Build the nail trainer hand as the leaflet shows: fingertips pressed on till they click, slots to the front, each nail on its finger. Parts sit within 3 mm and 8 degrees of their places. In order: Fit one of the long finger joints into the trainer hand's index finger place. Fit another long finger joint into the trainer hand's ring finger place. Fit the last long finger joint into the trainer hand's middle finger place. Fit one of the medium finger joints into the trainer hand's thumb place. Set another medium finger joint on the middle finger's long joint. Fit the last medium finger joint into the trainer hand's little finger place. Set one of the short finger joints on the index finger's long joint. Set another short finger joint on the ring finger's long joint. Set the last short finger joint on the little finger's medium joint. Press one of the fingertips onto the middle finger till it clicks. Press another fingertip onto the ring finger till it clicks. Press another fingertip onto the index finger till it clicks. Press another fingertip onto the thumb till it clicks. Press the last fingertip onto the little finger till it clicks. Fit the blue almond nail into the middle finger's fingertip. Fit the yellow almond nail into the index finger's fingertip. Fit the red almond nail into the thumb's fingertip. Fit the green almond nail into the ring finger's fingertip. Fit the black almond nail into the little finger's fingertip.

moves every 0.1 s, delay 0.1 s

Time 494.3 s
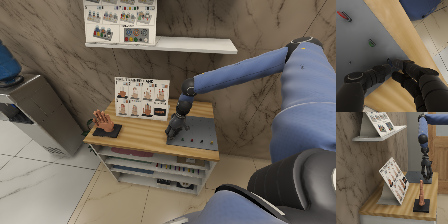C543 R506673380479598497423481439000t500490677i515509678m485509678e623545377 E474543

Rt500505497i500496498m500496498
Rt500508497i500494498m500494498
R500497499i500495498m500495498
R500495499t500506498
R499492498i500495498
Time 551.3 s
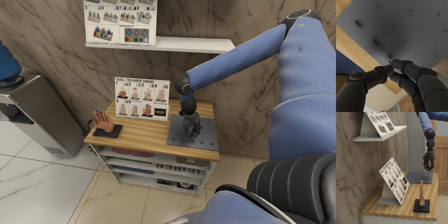C543 R530658373522597504577480561000t500493675i515507677m485505677e604524384 E474543

R448486506e452489516
R448486507e454492514
R447486507e453491512
R447487507e453491509
R447487507e449481505
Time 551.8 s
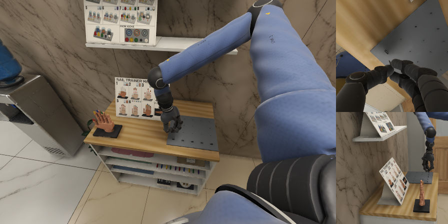C543 R502652377522597504577480561000t500493675i515507677m485505677e576517392 E474543

R447486506e447474501
R447485506e451481500
R448486507e455491500
R448487507500501501500e457494499
R448487507e457496498
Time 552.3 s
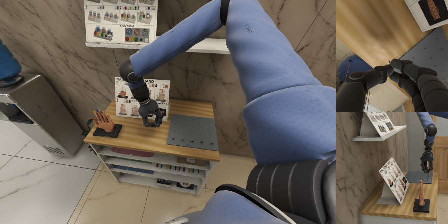C543 R474645381522597504577480560000t500493675i515507677m485505677e548508391 E474543

R447486507e456495496
R447486507e450483489
R447486506e449482487
R447485506e453492489
R448486507e456499490
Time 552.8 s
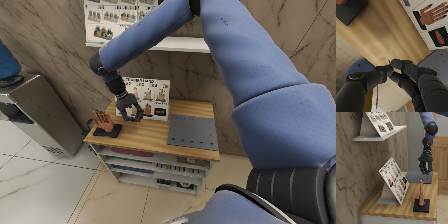C543 R446638385522598503578480560000t500493675i515507677m485505677e522501386 E474543

R449487508
R448486507
R447486506501500500500
R447487506
R451490505e451498478
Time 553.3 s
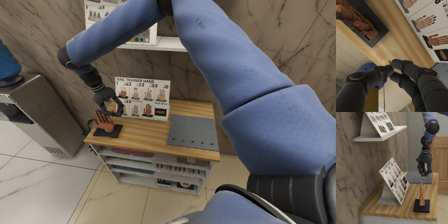C543 R421631389522597503578480560000t500493675i515507677m485505677e503500380 E474543

R458494505e456494476
R472500503e470501485
R487506501e486508496
R497506500e495507500
hold
